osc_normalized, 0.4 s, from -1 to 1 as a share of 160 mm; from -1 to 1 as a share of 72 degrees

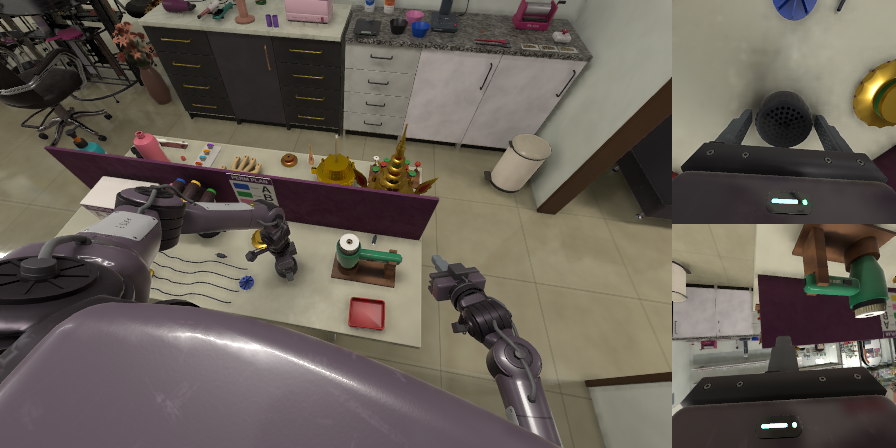R 509 -96 236, 74 45 -50, -51 86 0, 0. L 425 336 22, -1 0 -100, 71 70 0, 90. Base. Camera 120 28 883, 51 21 -84, 38 -93 0

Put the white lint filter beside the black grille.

[0.000, 0.000, 0.000, 0.000, 0.000, 0.000, 1.00, 0.004, -0.005, 0.073, 0.000, 0.000, 0.000, -0.64, 0.000, 0.000, 0.000]
